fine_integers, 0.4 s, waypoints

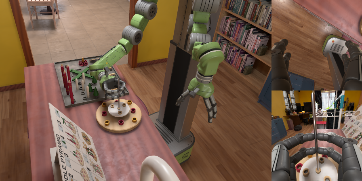R 499 170 157, 1 100 -1, 100 -1 -3, 1, tips 18 -10 130, 18 7 130, -18 8 130, -18 -9 130. L 332 499 237, 1 0 -100, 27 -96 0, 126, tips 18 74 147, 18 -74 147, -18 -74 147, -18 74 147. Base. Camera 965 945 879, -47 -64 -61, -83 56 4
49880,16979,15651,-12397,-11901,-11845,139,1842,-1030,13046,1842,708,13039,-1842,792,13033,-1842,-869,13006,33200,49852,23706,-31097,-4350,-106,12610,1842,7401,14657,1842,-7409,14653,-1842,-7409,14653,-1842,7408,14653,0,0,0

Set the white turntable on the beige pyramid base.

49880,16979,15451,-12350,-11915,-11908,0,1842,-704,12881,1842,195,12793,-1842,82,12701,-1842,-115,12567,33172,49797,23796,-31100,-4211,-82,12610,1842,7401,14657,1842,-7410,14652,-1842,-7410,14652,-1842,7408,14653,4,-57,2
